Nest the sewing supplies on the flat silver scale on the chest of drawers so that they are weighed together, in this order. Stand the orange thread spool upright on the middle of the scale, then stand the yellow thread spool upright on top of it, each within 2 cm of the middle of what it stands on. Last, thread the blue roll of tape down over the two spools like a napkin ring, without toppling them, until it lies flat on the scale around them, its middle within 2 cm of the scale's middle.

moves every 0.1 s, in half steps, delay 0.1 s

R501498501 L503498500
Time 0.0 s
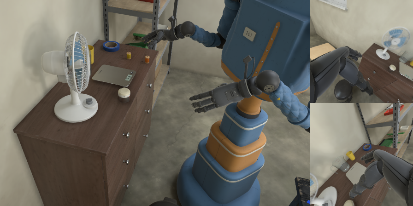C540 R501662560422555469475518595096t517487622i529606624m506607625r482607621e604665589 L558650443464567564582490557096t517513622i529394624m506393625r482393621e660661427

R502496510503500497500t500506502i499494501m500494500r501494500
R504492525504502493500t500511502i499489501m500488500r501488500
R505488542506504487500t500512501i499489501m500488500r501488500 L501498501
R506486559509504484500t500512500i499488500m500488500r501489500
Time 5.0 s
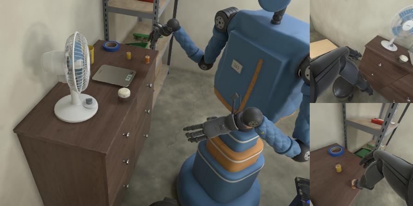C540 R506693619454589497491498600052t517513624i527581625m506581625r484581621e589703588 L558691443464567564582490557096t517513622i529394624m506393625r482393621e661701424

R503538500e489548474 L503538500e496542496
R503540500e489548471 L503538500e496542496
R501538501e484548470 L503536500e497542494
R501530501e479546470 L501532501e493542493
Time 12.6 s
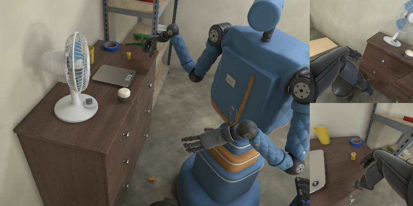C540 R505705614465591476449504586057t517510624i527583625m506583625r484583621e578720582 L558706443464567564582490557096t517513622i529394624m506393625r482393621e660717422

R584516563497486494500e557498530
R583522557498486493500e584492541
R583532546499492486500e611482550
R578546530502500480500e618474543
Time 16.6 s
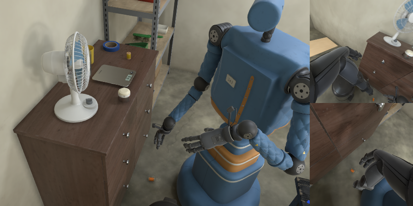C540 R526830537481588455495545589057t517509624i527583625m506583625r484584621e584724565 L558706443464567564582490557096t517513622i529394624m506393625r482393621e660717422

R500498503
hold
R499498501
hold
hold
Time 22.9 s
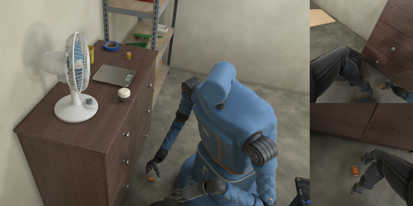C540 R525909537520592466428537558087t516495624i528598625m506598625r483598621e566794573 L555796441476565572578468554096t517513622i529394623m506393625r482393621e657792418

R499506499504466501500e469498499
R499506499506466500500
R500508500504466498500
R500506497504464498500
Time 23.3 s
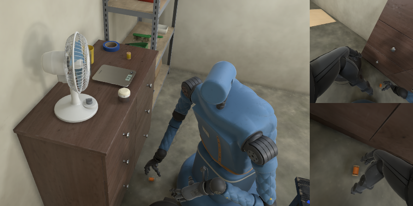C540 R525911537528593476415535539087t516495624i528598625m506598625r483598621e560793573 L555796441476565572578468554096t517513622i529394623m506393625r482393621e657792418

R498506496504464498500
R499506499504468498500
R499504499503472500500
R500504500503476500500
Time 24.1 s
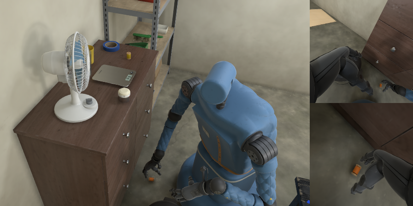C540 R525914537535593492407536506087t516495624i528598625m506598625r483598621e554793571 L555796441476565572578468554096t517513622i529394623m506393625r482393621e657792418

hold
hold
hold
R500508500
R500520500
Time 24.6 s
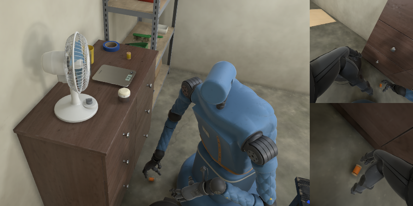C540 R525915537535593492407536506087t516495624i528598625m506598625r483598621e554793571 L555796441476565572578468554096t517513622i529394623m506393625r482393621e657792418

R499528501
R503530500
R515522498
R530512497
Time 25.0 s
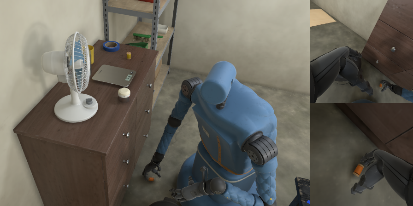C540 R525921537535593492407536506087t516495624i528598625m506598625r483598621e553796560 L555796441476565572578468554096t517513622i529394623m506393625r482393621e657792418

R537504498
R540500498
R540498498
R541498497
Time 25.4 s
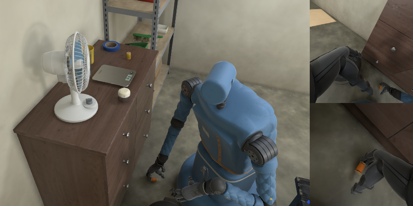C540 R533923536535593492407536506087t516495624i528598625m506598625r483598621e558797558 L555796441476565572578468554096t517513622i529394623m506393625r482393621e657792418

R539496495
R539496495
R540498498
R540498498e520500505
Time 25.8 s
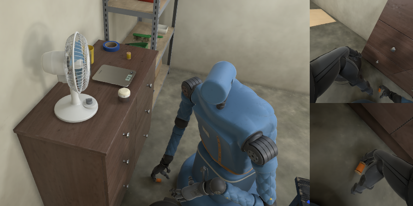C540 R542923535535593492407536506087t516495624i528598625m506598625r483598621e564797560 L555796441476565572578468554096t517513622i529394623m506393625r482393621e657792418

R535498497e516500504
R530498497
R525498496
R520498499
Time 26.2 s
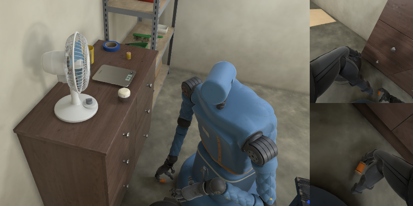C540 R549923535535593492407536506087t516495624i528598625m506598625r483598621e569797561 L555796441476565572578468554096t517513622i529394623m506393625r482393621e657792418

R513498501
R508498500
hold
hold
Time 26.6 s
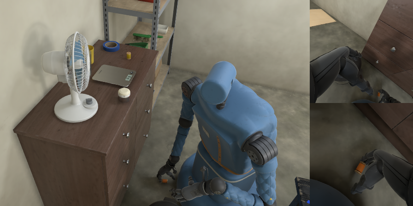C540 R552923535535593492407536506087t516495624i528598625m506598625r483598621e571797561 L555796441476565572578468554096t517513622i529394623m506393625r482393621e657792418

hold
R487490502t500505500i499494500m500495500r500495500
R476482503501502501500t500510500i499489500m500489500r501490500
R475472504501504501500t500511500i499488500m500488500r501489500
R485464502500508500500t500510500i499489500m500488500r501489500
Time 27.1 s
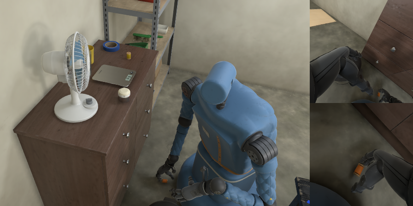C540 R549921535535593492407535507076t516500624i528592625m506593625r483593621e570797564 L555796441476565572578468554096t517513622i529394623m506393625r482393621e657792418

R493474502499516499500t500510500i499488500m500488500r501489500
R499488501499522499500t500510500i499489500m500489500r501489500
R499494501499528499500t500509500i500495500m500495500r500495500
R499494501500534497500t500499500r500496500
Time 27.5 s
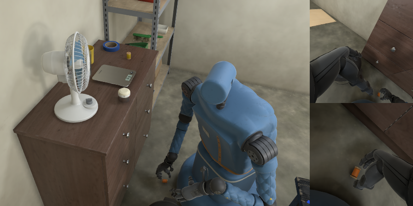C540 R547916535534593488408536517048t517513624i526578625m506578625r485579621e572795570 L555796441476565572578468554096t517513622i529394623m506393625r482393621e657792418

R499494501500536497500t501503499i500496499m500497499
R499494501499534499500t500502500i500499500m500498500e508502494
R499494501500534500500t500505500i500498500m500499500
R499494501500536500500t500501500i500501500
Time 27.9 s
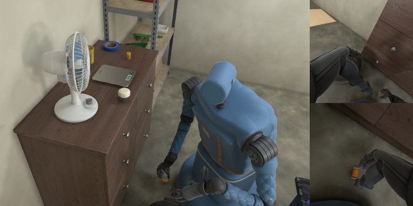C540 R547915535532592479416538540041t517517624i526574624m506574624r485576621e575795569 L555796441476565572578468554096t517513622i529394623m506393625r482393621e657792418

R499494501499536499500t500501500
R499494501500534497500
R500492500500534497500
R500492500499536499500
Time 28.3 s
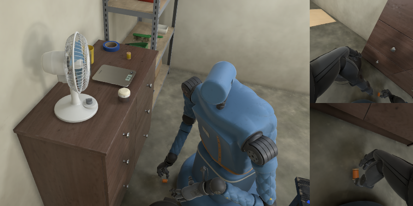C540 R546914535526592471430539560039t517519624i526575624m506575625r485575621e578795567 L555796441476565572578468554096t517513622i529394623m506393625r482393621e657792418

R501496501499536499500e505502488
R504500501500534497500
R503502500501534499500
R504502498500536500500
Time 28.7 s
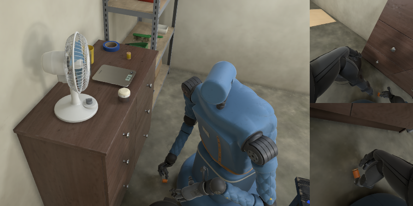C540 R546914535519591464450540577039t517519624i526575624m506575625r485575621e580795565 L555796441476565572578468554096t517513622i529394623m506393625r482393621e657792418

R504502498499536499500
R506502500499534499500
R504502501499534499500
R504502501500534497500
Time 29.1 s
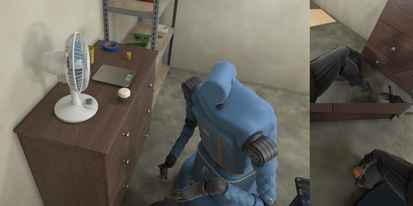C540 R547915535509591460473541587039t517519624i526575624m506575625r485575621e582796560 L555796441476565572578468554096t517513622i529394623m506393625r482393621e657792418

R503500500501536499500
R504500498500534500500
R504500501499530499500
R503500500499524499500
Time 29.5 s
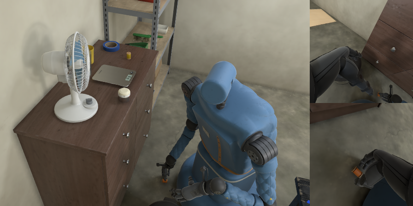C540 R547916535499591459497541591039t517519624i526575624m506575625r485575621e583797556 L555796441476565572578468554096t517513622i529394623m506393625r482393621e657792418

R500498500500514500500
hold
hold
hold
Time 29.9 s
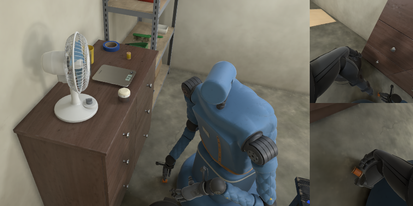C540 R547916535495591458508542590039t517519624i526575624m506575625r485575621e583797554 L555796441476565572578468554096t517513622i529394624m506393625r482393621e657792418

hold
R500508500
R501516499
R501522499
R503524500
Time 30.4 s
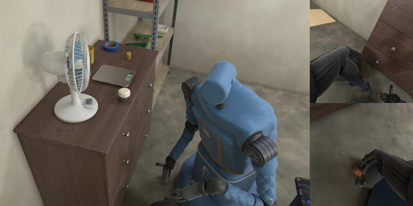C540 R547919535495591458508542590039t517519624i526575624m506575625r485575621e581797553 L555796441476565572578468554096t517513622i529394623m506393625r482393621e657792418

R501524501
R503520500
R501516499
R501512499499500499500
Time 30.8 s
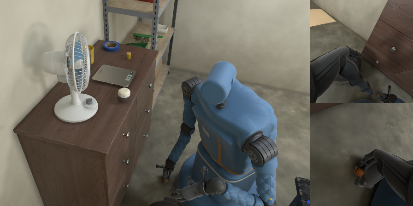C540 R548924535495591458508542590039t517519624i526575624m506575625r485575621e573798547 L555796441476565572578468554096t517513622i529394623m506393625r482393621e657792418

R500508497
R500502494
R498498490
R498498490i500502501
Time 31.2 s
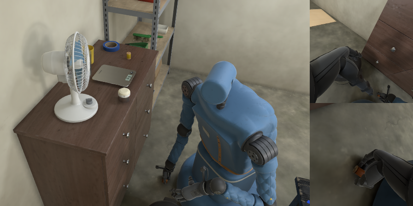C540 R548926535495591459508542591038t517519624i526574624m506574624r485575621e568798543 L555796441476565572578468554096t517513622i529394623m506393625r482393621e657792418

hold
hold
R500498494499500499500i500502501
R501496499
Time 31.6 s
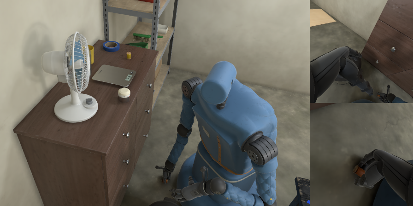C540 R548926534496591459508541591039t517519624i526574624m506575624r485575621e567798543 L555796441476565572578468554096t517513622i529394623m506393625r482393621e657792418

R501496499500500500500
R501498496i500502501
R500498494501500501500
R500498492503500500500
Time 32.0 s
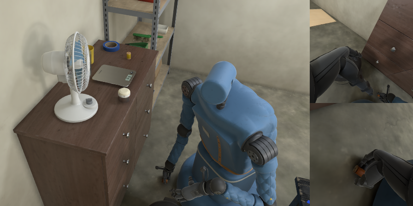C540 R548926534496592460508540591039t517519624i526574625m506575625r485575621e568798543 L555796441476565572578468554096t517513622i529394623m506393625r482393621e657792418

hold
R498498493
Ri500502500
hold
Rt501509500i500501500m500498500
hold
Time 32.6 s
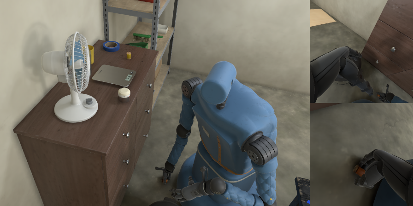C540 R548926534496593462509538592039t517519624i526575625m506575625r485575621e566798541 L555796441476565572578468554096t517513622i529394623m506393625r482393621e657792418

Rt502513498m500499500
Rt502513497
Rt502512497
Rt502512497
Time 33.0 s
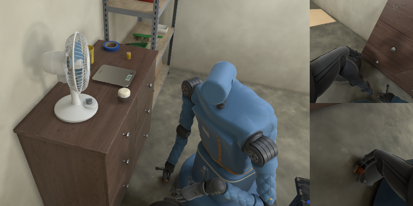C540 R548926534496593462509538592025t519532622i526575625m506573625r485575621e566798541 L555796441476565572578468554096t517513622i529394623m506393625r482393621e657792418

Rt502511497
Rt502510497
Rt502511496
Rt502511496m500498500
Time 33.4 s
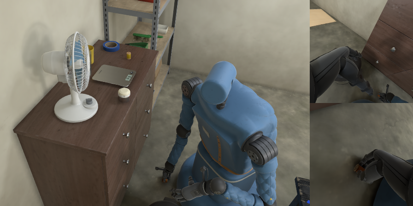C540 R548926534496593462509538592014t521544619i526575625m506574625r485575621e566798541 L555796441476565572578468554096t517513622i529394623m506393625r482393621e657792418

Rt502510496
Rt502510496m500495499
Rt502510496
hold
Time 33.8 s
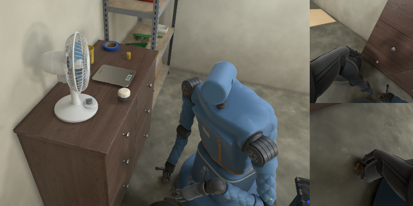C540 R548925534496593462509538592010t521549618i526576625m506575625r485575621e566798541 L555796441476565572578468554096t517513622i529394623m506393625r482393621e657792418

R500496497
R500494500
R501492501m500497499
R501488501m500496499
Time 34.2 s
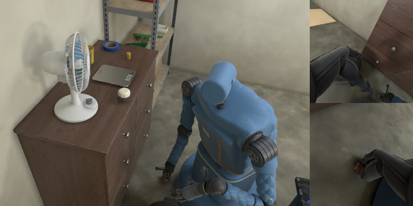C540 R548925533496592462508539592010t522550618i526578625m506575625r485575621e568798542 L555796441476565572578468554096t517513622i529394623m506393625r482393621e657792418

R500486500t500507497m500494499
R500486500t500506497i500497500
R500488500
R500492500i500498500
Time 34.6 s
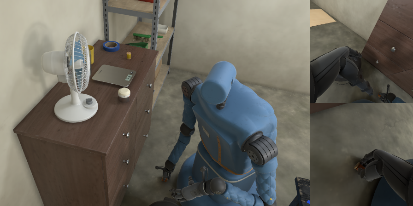C540 R548923533496592461509539592009t523551618i526579625m506575625r485575621e573798546 L555796441476565572578468554096t517513622i529394623m506393625r482393621e657792418

hold
hold
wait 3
R499496499
hold
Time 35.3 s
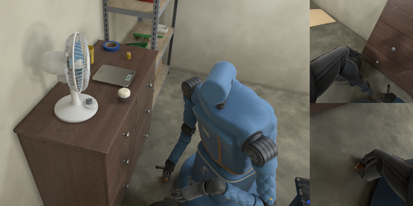C540 R548922533496592461509539592009t523551618i526579626m506575626r485575621e575798546 L555796441476565572578468554096t517513622i529394623m506393625r482393621e657792418

hold
hold
R500494500
R500492500
R500490500
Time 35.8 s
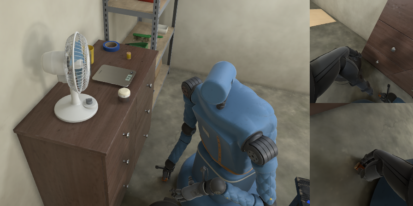C540 R548922533496592461509539592009t523551618i526579626m506575626r485575621e575798547 L555796441476565572578468554096t517513622i529394623m506393625r482393621e657792418

R501488501e508500515
R501488501
R500488500
R500486500
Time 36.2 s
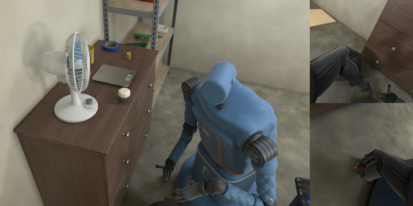C540 R548920533496592461508539592009t523551618i526579626m506575626r485575621e577798550 L555796441476565572578468554096t517513622i529394623m506393625r482393621e657792418

R501486501
R500486500
R500486500
R500488500
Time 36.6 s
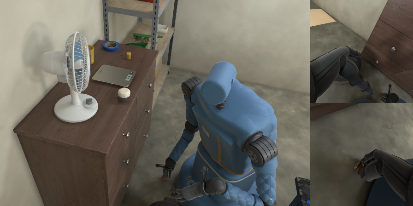C540 R548917533496592461509539592009t523551618i526579626m506575626r485575621e581797552 L555796441476565572578468554096t517513622i529394623m506393625r482393621e657792418

R500490500
R500490500
hold
R500496500
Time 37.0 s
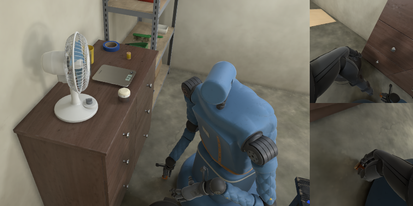C540 R548915533496592461509539592009t523551618i526579626m506575626r485575621e583797553 L555796441476565572578468554096t517513622i529394623m506393625r482393621e657792418

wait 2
R500496500
R499492499 L501492501
R499486499499500501500e504488490 L501484501e494490497
R499478499e506478484 L500474500e496478499
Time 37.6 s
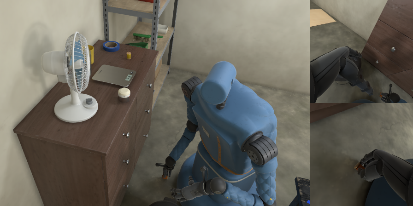C540 R547914533496592461508539592009t523551618i526579626m506575626r485575621e583797554 L555795441476565572578468554096t517513622i529394623m506393625r482393621e657792418

R499468499e506470484 L501466501e499470499
R500462500e506466487 L501462501e497466500
R500454500e511462491 L501454501499500501500e494462497
R500446500e518460495 L500446500e491462495
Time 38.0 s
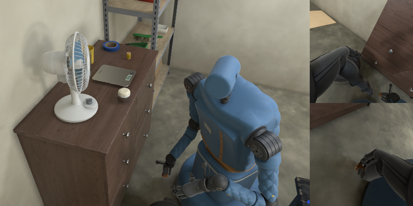C540 R547907533496592461508540591009t523551618i526579626m506575626r485575621e585791551 L555788441476565572578469554096t517513622i529394623m506393625r482393621e657786418

R500448500e515460495 L500450500e491462498
R500456500e504462493 L501456501e494460500
R500460500e500462494 L501458501e499460501
R499458499499500501500e500462494 L501458501e497460500
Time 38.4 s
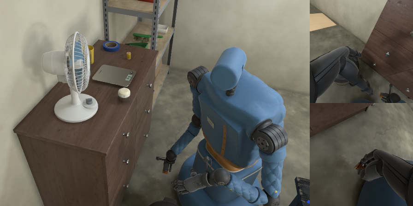C540 R547897532496592461508539592009t523551618i526579626m506575626r485575621e589782550 L555777441476565572578469555096t517513622i529394623m506393625r482393621e656777417

R500458500e503460494 L501458501e497458500
R501460501e498460493 L501458501e500458500
R500458500e498460496 L501458499e499458501
R500458500e498460496 L501458499e499458501
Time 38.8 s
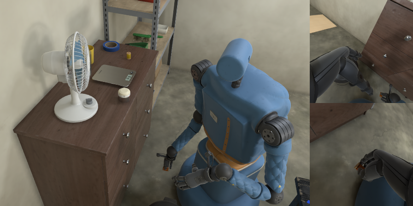C540 R547888532495592460508540591009t523551618i526579626m506575626r485575621e590773549 L555768441476565572578469554096t517513622i529394624m506393625r482393621e656768417

R501456501e500460497 L501456501e497458500
R500456500e498460496 L501458501e497458500
R501460501e496460496 L501458501e499458501
R500460500e493460496 L501460501e499458501
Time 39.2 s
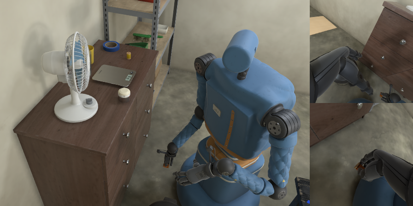C540 R547879532495592460508540591009t523551618i526579626m506575626r485575621e590764549 L555759441476565572578469555096t517513622i529394624m506393625r482393621e656759418

R500456500e497458497 L501458501e499458501
R500458500e496458496 L501458501e499456501
R501458501e496458496 L501456501e497456500
R500458500e493458496 L500458500e499456501
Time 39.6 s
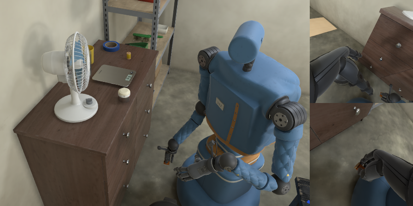C540 R547870532495592460508540591009t523551618i526579626m506575626r485575621e590755548 L555751441476565572578469554096t517513622i529394623m506393625r482393621e657750418

R501458501e494458497 L500460500e499456501
R501458501e494458497 L500458503e499458501
R503458503501500499500e494458497 L501458501e499458501
R503456500e497458497 L501458501e499458501
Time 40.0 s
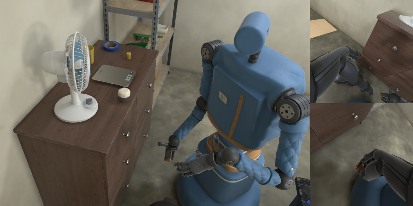C540 R547861532495592460508540591009t523551618i526579626m506575626r485575621e589746548 L555742441476565572578469555096t517513622i529394623m506393625r482393621e657740419

R501458501e494458497 L501460501e499458501
R503460503e491458498 L501460501e499458501
R501460501e491458498 L501460501e499456501
R501458501e493458499 L501458501501500499500e497456500
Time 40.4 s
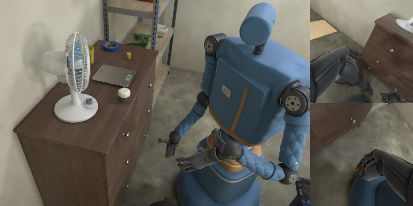C540 R547853533496592461508539592009t523551618i526579626m506575626r485575621e589737547 L555733441476565572578469554096t517513622i529394623m506393625r482393621e657731419

R501458501e490456499 L500460500e499456501
R501464501e477454495 L500464500e502456504
R501472501e463454493 L501472501e503460506
R501480501e473468494 L501482501e503474503
